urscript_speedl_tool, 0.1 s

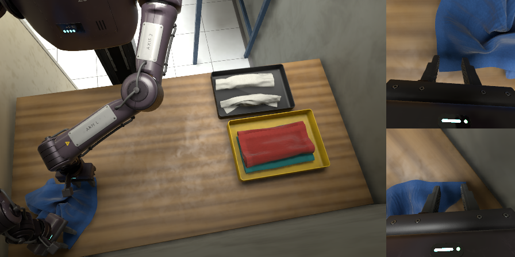R -386 967 -59, 27 94 -19, -45 -5 -89, 37. L -353 972 123, 2 97 -26, -100 1 -5, 41. Base. Camera 1012, 3 94 33, 100 -3 0

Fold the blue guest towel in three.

speedl(in_tool([0.001, 0.004, 0.011, 0.08, 0.03, 0.18]), a=5) # right
rq_move(168) # right
speedl(in_tool([-0.003, -0.005, 0.018, 0.00, 0.00, 0.00]), a=5) # left
rq_move(161) # left
set_base([0.000, 0.000, 0.00])
